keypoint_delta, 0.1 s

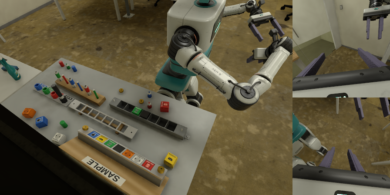R 542 647 756, 7 77 63, 99 0 -12, 49. L 700 623 936, 23 32 -92, -97 1 -23, 128. Base. Camera 771, -7 77 64, 100 9 0

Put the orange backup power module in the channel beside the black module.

R499500500501499501501499501 L499500500 B480500500
